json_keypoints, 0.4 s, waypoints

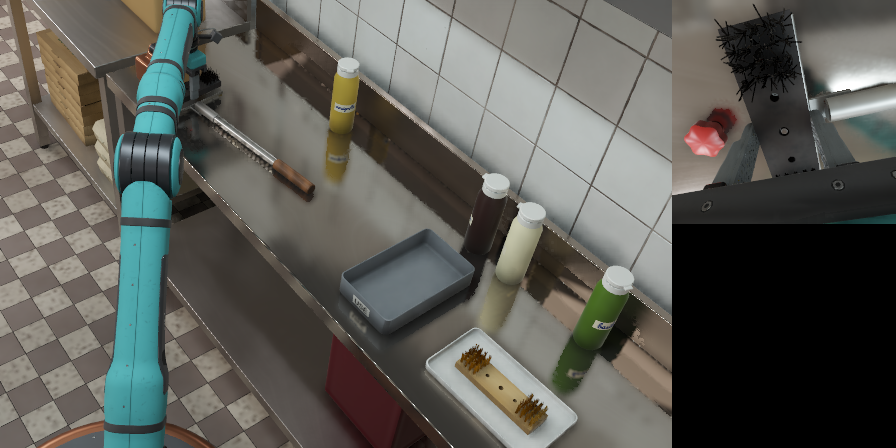R 388 907 37, 0 -1 -100, 40 -91 0, 51. Camera 39 -733 1210, 32 64 -70, 93 -36 10
{"arm": {"points": [387.7, 907.4, 157.4, 373.2, 939.4, 37.3, 402.0, 874.1, 37.6]}}

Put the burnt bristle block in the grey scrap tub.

{"arm": {"points": [399.0, 876.8, 211.1, 391.1, 905.9, 90.9, 408.3, 846.9, 91.2]}}
